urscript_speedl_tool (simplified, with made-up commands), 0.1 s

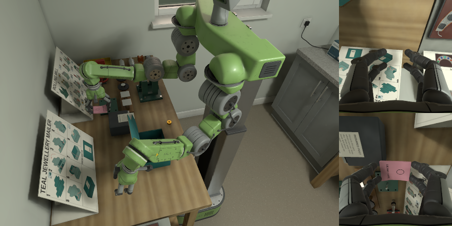R -351 906 888, 0 100 0, -96 0 -28, 74, tips 18 -48 147, 18 43 147, -18 41 147, -18 -43 147. L -158 843 418, -33 94 5, 22 13 -97, 39, tips 18 27 147, 18 -27 146, -18 -28 147, -18 27 146. Base. Camera 1893, 3 72 69, 100 -4 0

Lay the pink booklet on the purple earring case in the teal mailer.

right: speedl(in_tool([0.000, 0.000, 0.000, 0.00, 0.00, 0.00]), a=5)
right: rq_move(110)
right: set_thumb([0.000, 0.000, 0.000])
right: set_index([0.000, 0.000, 0.000])
right: set_middle([0.000, 0.000, 0.000])
right: set_ring([0.000, 0.000, 0.000])
left: speedl(in_tool([0.000, 0.000, 0.000, 0.00, 0.00, 0.00]), a=5)
left: rq_move(177)
left: set_thumb([0.000, 0.000, 0.000])
left: set_index([0.000, 0.000, 0.000])
left: set_middle([0.000, 0.000, 0.000])
left: set_ring([0.000, 0.000, 0.000])
set_base([-0.022, 0.006, 0.00])
